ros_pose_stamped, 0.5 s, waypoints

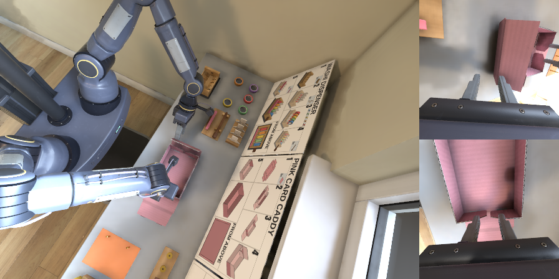R 472 -88 817, 1 0 -100, 100 1 1, 36. L 422 141 814, 1 -55 -84, 1 -84 55, 36. Base. Camera 604 -171 1684, -7 37 -93, 91 41 9
right_pose: {position: {x: 0.4721, y: -0.0884, z: 0.8166}, orientation: {x: 0.703, y: 0.712, z: 0.004, w: 0.003}}
right_gripper: {position: 0.0361}
left_pose: {position: {x: 0.4221, y: 0.1406, z: 0.8143}, orientation: {x: 0.958, y: 0.005, z: 0.003, w: 0.286}}
left_gripper: {position: 0.0359}
base: {forward: 0.0000, left: 0.0000, turn_left: 0.000}

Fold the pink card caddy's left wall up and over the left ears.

right_pose: {position: {x: 0.4713, y: -0.0889, z: 0.8055}, orientation: {x: 0.701, y: 0.714, z: 0.004, w: -0.003}}
right_gripper: {position: 0.0384}
left_pose: {position: {x: 0.4268, y: 0.1077, z: 0.8208}, orientation: {x: 0.939, y: -0.038, z: -0.131, w: 0.316}}
left_gripper: {position: 0.0360}
base: {forward: 0.0000, left: 0.0001, turn_left: 0.001}
